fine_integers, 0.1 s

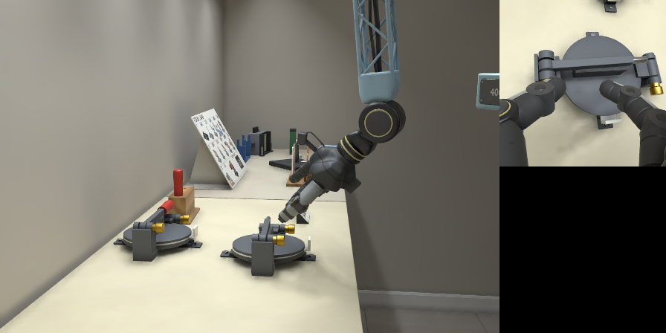R 612 -178 1039, 48 -51 -72, -60 -78 15, 38, tips 0 -32 176, 30 119 162, 0 30 178, -30 124 157. Camera 1141 934 1345, -36 -92 -17, -93 36 0
61231,-17766,103874,24955,-7670,9212,3803,0,-3156,17591,3034,11910,16190,0,2976,17817,-3034,12422,15692

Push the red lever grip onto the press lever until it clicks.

61826,-23661,105786,24128,-9271,9670,3856,0,-3204,17588,3034,12266,15844,0,3009,17812,-3034,12377,15769
